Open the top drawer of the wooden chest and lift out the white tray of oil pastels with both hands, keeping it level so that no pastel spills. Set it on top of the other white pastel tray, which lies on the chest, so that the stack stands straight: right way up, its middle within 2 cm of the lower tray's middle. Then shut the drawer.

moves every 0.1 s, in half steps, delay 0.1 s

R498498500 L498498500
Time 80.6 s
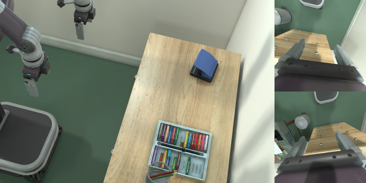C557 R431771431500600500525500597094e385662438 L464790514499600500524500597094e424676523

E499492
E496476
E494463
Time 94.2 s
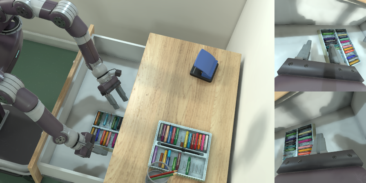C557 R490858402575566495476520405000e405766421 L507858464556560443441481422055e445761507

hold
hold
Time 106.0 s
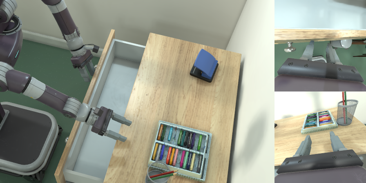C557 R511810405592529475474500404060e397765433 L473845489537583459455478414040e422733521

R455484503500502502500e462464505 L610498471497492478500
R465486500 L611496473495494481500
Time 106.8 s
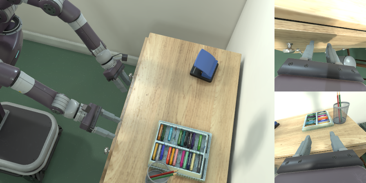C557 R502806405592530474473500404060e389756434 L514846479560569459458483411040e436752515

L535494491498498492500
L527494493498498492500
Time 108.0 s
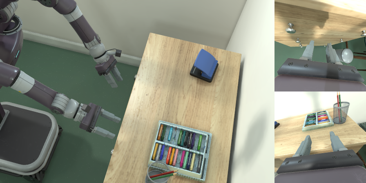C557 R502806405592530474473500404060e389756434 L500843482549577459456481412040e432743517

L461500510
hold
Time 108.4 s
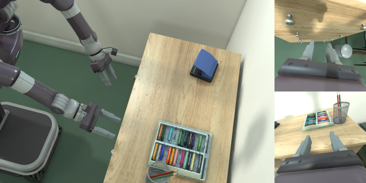C557 R502806405592530474473500404060e389756434 L494842484545579459455480413040e431738518

hold
hold
L496498501
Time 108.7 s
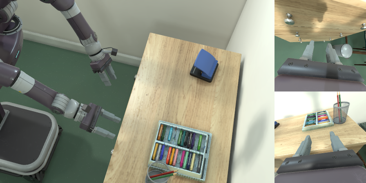C557 R502806405592530474473500404060e389756434 L494843484544580459455480413040e431739518

L494498501
hold
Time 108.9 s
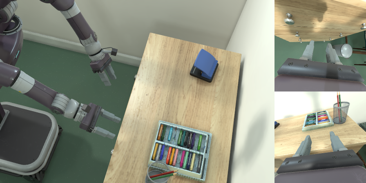C557 R502806405592530474473500404060e389756434 L494843484544580459455480413040e431738518

hold
L498500500
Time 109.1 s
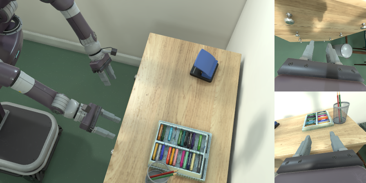C557 R502806405592530474473500404060e389756434 L493843484544580459455480413040e430738518

hold
hold
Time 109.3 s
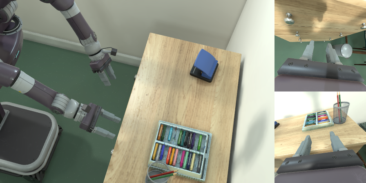C557 R502806405592530474473500404060e389756434 L493843484544580459455480413040e430738518

hold
hold
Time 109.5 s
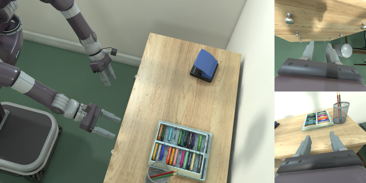C557 R502806405592530474473500404060e389756434 L493843484544580459455480413040e431738518

hold
hold
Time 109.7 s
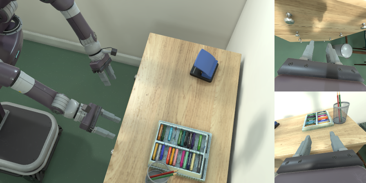C557 R502806405592530474473500404060e389756434 L493843484544580459455480413040e431738518

done
